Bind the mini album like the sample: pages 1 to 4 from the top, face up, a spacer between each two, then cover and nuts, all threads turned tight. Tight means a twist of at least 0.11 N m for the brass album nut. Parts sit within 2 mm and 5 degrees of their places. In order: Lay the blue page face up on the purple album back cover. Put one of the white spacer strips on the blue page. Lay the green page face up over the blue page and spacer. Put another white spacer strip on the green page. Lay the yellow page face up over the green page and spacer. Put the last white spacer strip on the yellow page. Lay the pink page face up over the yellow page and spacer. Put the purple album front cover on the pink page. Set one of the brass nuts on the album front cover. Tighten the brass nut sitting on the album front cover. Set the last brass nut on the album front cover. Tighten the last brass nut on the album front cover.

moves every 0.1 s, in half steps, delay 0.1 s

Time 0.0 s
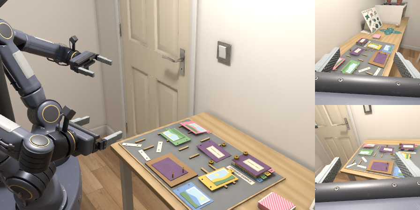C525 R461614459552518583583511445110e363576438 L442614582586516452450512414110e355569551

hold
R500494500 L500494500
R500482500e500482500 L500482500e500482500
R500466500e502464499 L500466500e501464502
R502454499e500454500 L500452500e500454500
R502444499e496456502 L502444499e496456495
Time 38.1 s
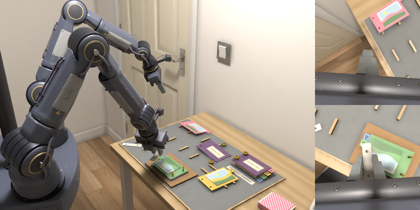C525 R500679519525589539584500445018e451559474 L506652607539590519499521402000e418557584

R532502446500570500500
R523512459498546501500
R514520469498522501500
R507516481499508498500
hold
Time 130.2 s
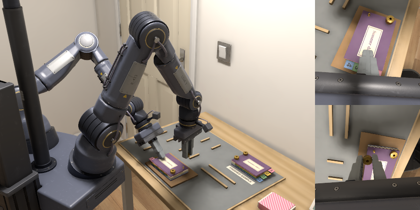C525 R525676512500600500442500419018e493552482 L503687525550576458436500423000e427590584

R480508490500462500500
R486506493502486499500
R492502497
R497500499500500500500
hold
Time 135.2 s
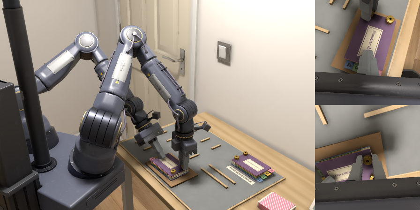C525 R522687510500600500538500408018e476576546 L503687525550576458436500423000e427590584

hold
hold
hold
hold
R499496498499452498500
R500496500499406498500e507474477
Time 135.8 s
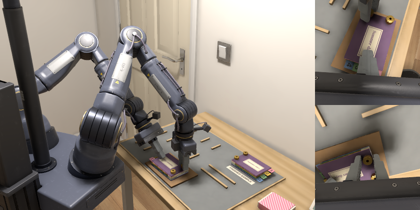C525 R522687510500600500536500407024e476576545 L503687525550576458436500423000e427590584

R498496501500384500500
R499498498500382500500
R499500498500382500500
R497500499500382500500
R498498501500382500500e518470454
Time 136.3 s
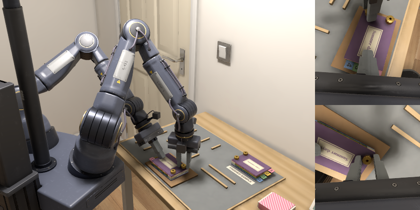C525 R522687509500600500599500486024e481566533 L503687525550576458436500423000e427590584

R497498499500384500500
R498498501500382500500
R497498499500382500500
R497498499500384500500
R497498499500384500500
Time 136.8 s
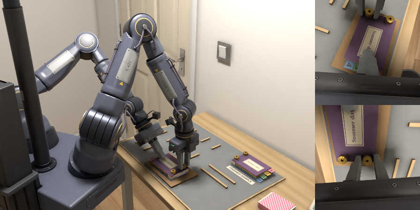C525 R522687510500600500561500579024e486559519 L503687525550576458436500423000e427590584

R497498499500382500500
R499498498500384500500
R497500499500386500500e515494465
R498500501500384500500
R497498499500384500500
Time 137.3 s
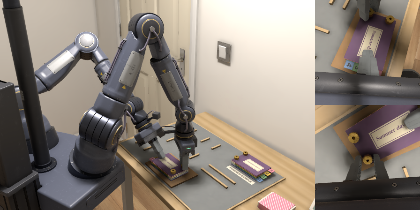C525 R522687510500600500460500592024e491556508 L503687525550576458436500423000e427590584

R499498498500384500500
R497498499500384500500
R498498501500386500500
R498498501500384500500
R497498499500384500500
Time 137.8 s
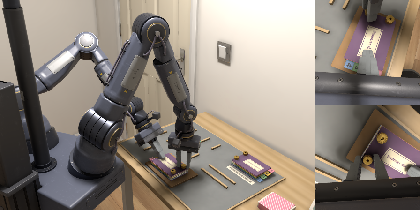C525 R522687510500600500402500521024e495555499 L503687525550576458436500423000e427590584

R497498499500386500500
R497500499500384500500e513502476
R497500499502384499500
R497498499502382499500
R497498499500386500500
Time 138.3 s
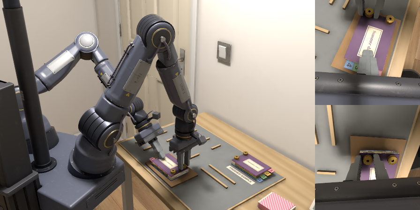C525 R522687510500600500434500425024e498556491 L503687525550576458436500423000e427590584

R498498501500382500500
R498498501500382500500
R497498499500390500486
R497498499500432500500
R497498499502474499500
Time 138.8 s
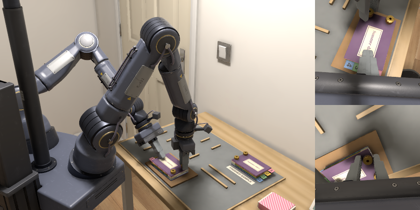C525 R522687510500600499531500405024e501557484 L503687525550576458436500423000e427590584

hold
hold
hold
R498500501500508500500
R497500499500548500500e496498520
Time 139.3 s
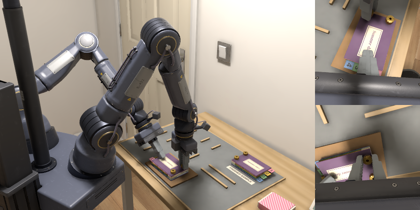C525 R522686510500600500542500409018e501557483 L503687525550576458436500423000e427590584

R497500499500590500500
R497500499498612501500
R498500501500618500500
R498500501500618500500
R498500501500618500500
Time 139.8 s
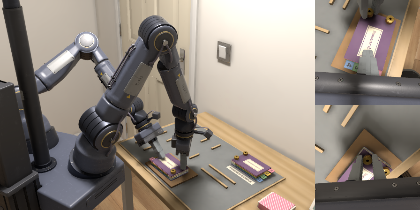C525 R522687509500600500470500405018e499556488 L503687525550576458436500423000e427590584

R498500501500618500500
R498500501500618500500
R498500501500616500500e485500540
R498500501500618500500
R498500501500616500500
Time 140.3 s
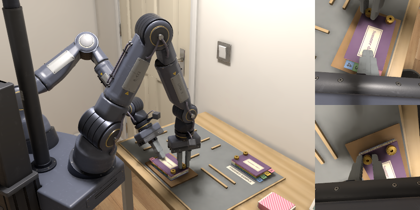C525 R522687509500600500402500481018e496555496 L503687525550576458436500423000e427590584

R498500501500616500500
R498500501500618500500
R498500501500618500500
R500500500500616500500
R500500500500616500500e483510550
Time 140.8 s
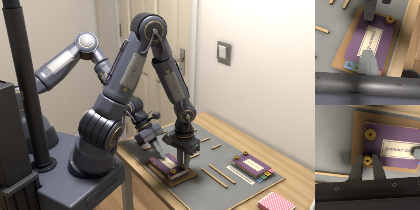C525 R522687509500600500435500576018e492556505 L503687525550576458436500423000e427590584

R500500500500618500500
R500500500500616500500
R500500500500616500500
R499500498499616498500
R499500498499618498500
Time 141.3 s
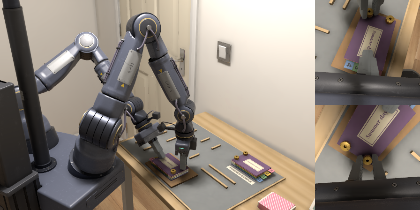C525 R522687510500600501544500590018e486559519 L503687525550576458436500423000e427590584

R499500498500616500500
R499500498500616500500e477532561
R499500498498618501500
R499500498498618501500
R499500498500618500500
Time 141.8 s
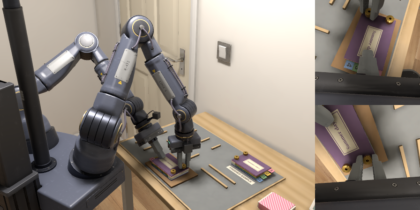C525 R522687510500600500599500517018e482565531 L503687525550576458436500423000e427590584

R497500499499618498500
R497500499498618501500
R497500499498616501500e482544548
R497500499500610500510
R497500499499570498506
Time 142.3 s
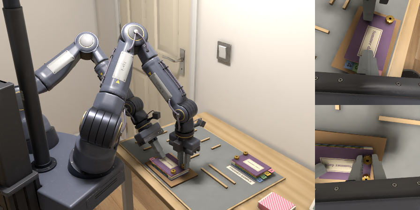C525 R522687510500600500563500422018e477574543 L503687525550576458436500423000e427590584

R497500499500528500500
hold
hold
hold
hold
hold
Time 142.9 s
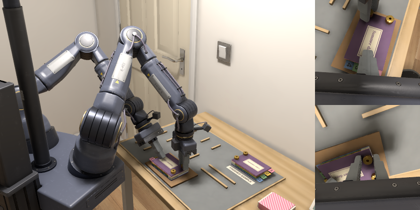C525 R522687510500600500536500407024e476577546 L503687525550576458436500423000e427590584

R499498498500452500500
R500498500500406500500e509476476
R500498500500384500500
R498498501500382500500
R497498499500382500500
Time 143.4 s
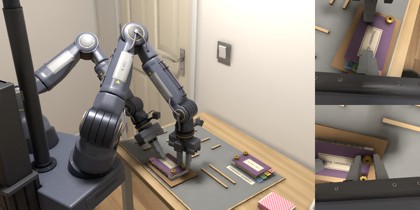C525 R522687510500600500590500456024e479570539 L503687525550576458436500423000e427590584

R497500499500384500500e519468456
R497500499500386500500
R497498499502386499500
R497498499502382499500
R499498498500380500500e522478452
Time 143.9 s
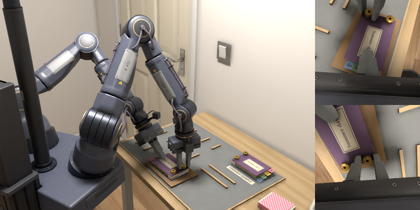C525 R522687510500600500588500547024e483563528 L503687525550576458436500423000e427590584

R500498500500382500500
R498498501500382500500
R497498499500382500500
R497498499500384500500
R497498499500386500500
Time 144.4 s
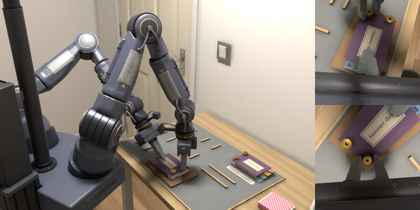C525 R522687510500600500500500600024e489557515 L503687525550576458436500423000e427590584

R497500499500386500500
R497500499500384500500
R498498501500384500500
R498498501500386500500e511498471
R499498498500386500500
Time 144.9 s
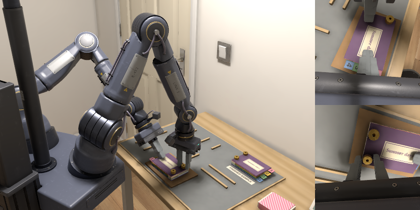C525 R522687510499600500409500541024e494556502 L503687525550576458436500423000e427590584

R497498499500382500500
R497498499502384499500
R497498499500382500500
R499498498500384500500
R498498501500384500500
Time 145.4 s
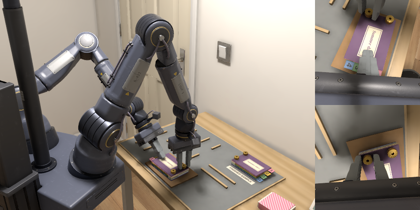C525 R522687510500600500414499449024e497556494 L503687525550576458436500423000e427590584

R497498499502386499500e510502478
R497500499502386499500
R497500499500384500500
R497498499500382500500
R498498501500390500486
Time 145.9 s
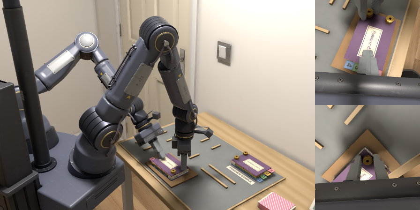C525 R522687510500600500501500400024e500556488 L503687525550576458436500423000e427590584

R497498499500430500500
R497498499500474500500
hold
hold
hold
R497498499500508500500
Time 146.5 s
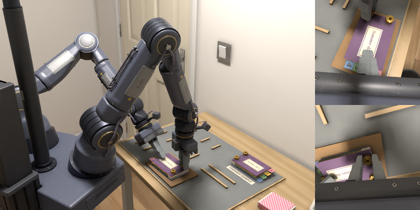C525 R522687510500600500543500410018e501557484 L503687525550576458436500423000e427590584

R497500499500548500500
R497500499500590500500
R498500501500614500500
R498500501499620498500
R498500501499616498500e487496534
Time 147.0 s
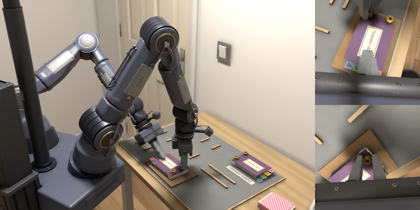C525 R522687510500600500490500401018e500557487 L503687525550576458436500423000e427590584

R498500501500616500500
R498500501500616500500
R498500501500618500500
R498500501500618500500e487498539
R498500501500618500500
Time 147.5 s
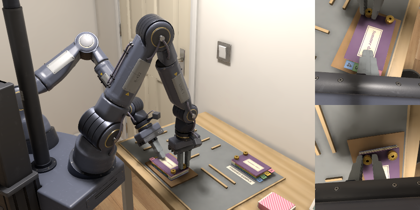C525 R522687509500600500409500459018e497556494 L503687525550576458436500423000e427590584

R499500503500616500500
R499500503500616500500
R499500503499618498500
R501500502499618498500
R500500500500616500500
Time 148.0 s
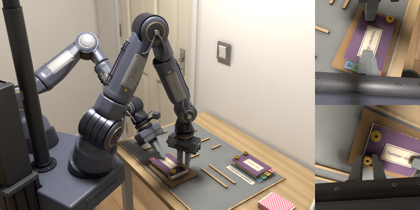C525 R522687509500600500420500561018e493556504 L503687525550576458436500423000e427590584

R500500500500616500500e482510546
R500500500499616498500
R500500500499618498500
R500500500499618498500
R500500500500618500500
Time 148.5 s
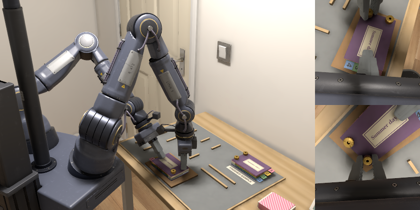C525 R522687510499600500523500597018e487559517 L503687525550576458436500423000e427590584

R500500500500618500500e478522558
R499500498499618498500
R499500498499618498500
R499500498499618498500
R499500498500614500500
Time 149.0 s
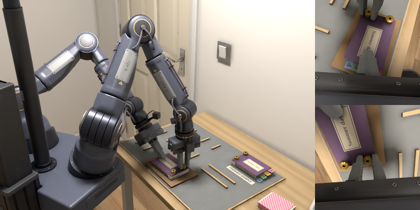C525 R522687510500600501597500526018e482565531 L503687525550576458436500423000e427590584

R499500498500614500500e479540556
R499500498498618501500
R499500498498618501500
R497500499500616500500
R497500499499610498510
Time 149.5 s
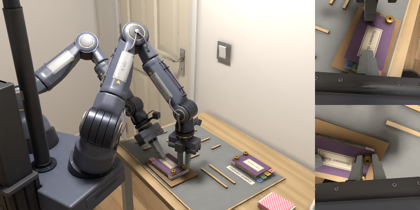C525 R522687510500600500570500429018e477574543 L503687525550576458436500423000e427590584

R497500499500568500506
R497500499500526500500
hold
hold
hold
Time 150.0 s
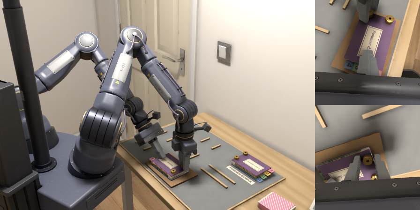C525 R522687510500600500536500407028e476577546 L503687525550576458436500423000e427590584

hold
hold
hold
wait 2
R497498499500454500500e502494495
R497498499500408500500
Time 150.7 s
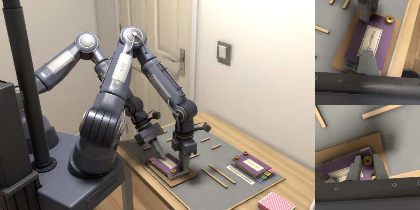C525 R522687510500600500536500407024e476577546 L503687525550576458436500423000e427590584

R499498498500386500500
R499498498500382500500
R497498499500384500500
R498498501500384500500e517468457
R498498501500382500500
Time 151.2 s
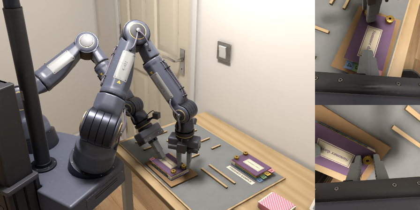C525 R522687510500600500597500475024e480569537 L503687525550576458436500423000e427590584

R497498499500382500500
R497498499502382499500e521472451
R499498498500382500500
R497500499500382500500
R497500499500384500500
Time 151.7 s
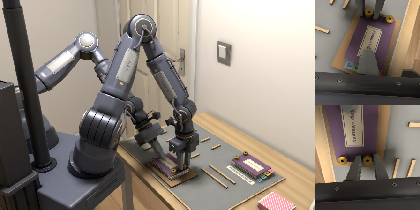C525 R522687510500600500561500580024e486560521 L503687525550576458436500423000e427590584

R497498499500384500500
R498498501500384500500
R498498501500386500500
R497498499500382500500
R499498498500384500500
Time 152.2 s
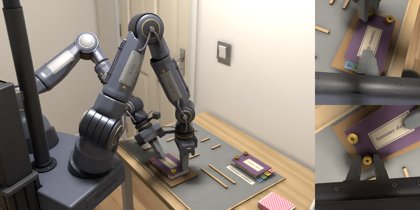C525 R522687510500600500470500595024e491557511 L503687525550576458436500423000e427590584

R497498499500382500500
R498498501500384500500
R497498499500384500500e513500470
R499498498500382500500
R497498499500382500500
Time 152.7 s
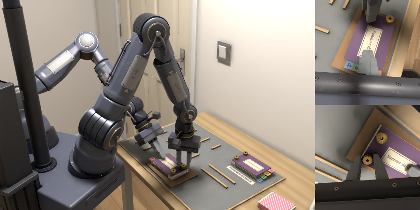C525 R522687510500600500401500510024e495556499 L503687525550576458436500423000e427590584

R497500499500384500500
R497500499500384500500
R497498499500384500500
R498498501500386500500
R498498501500386500500e511504475
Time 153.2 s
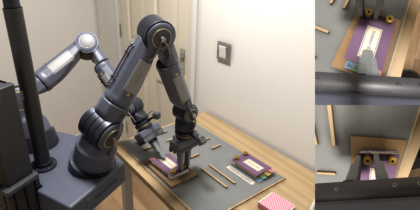C525 R522687510500600499442500419024e499556490 L503687525550576458436500423000e427590584

R497498499500382500500
R497498499500382500500
R497498499502392499476
R498498501503430501500
R497498499500472500500
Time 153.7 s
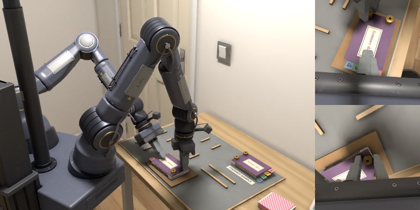C525 R522687510500600500531500405024e501557485 L503687525550576458436500423000e427590584

hold
hold
hold
R497500499500508500500
R497500499500546500500
